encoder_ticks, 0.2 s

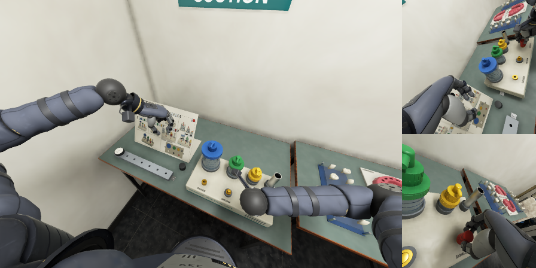R joints 61 37 -105 131 34 -115 151, 347 -182 877, 0 0 -100, 58 -82 0, 20, tips 15 29 124, 24 63 126, 6 64 125, -10 43 56, -22 42 51. L joints 84 72 -80 117 94 -57 -6, 480 241 1081, 0 0 -100, -64 76 0, 26, tips 15 -26 124, 24 -67 125, 6 -67 126, -10 -40 66, -21 -39 60. Torso joints 761. Base. Camera 129 16 1473, 67 13 -73, 19 -98 0
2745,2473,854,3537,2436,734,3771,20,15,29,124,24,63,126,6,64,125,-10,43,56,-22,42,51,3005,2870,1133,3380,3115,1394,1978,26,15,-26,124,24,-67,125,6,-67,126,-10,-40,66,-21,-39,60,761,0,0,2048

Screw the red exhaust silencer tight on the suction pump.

2745,2472,854,3538,2438,735,3768,5,17,45,119,23,54,123,6,56,122,-11,44,55,-22,42,51,3005,2871,1134,3381,3116,1395,1977,26,15,-26,125,24,-67,125,6,-67,126,-10,-40,66,-21,-39,59,761,0,0,2048
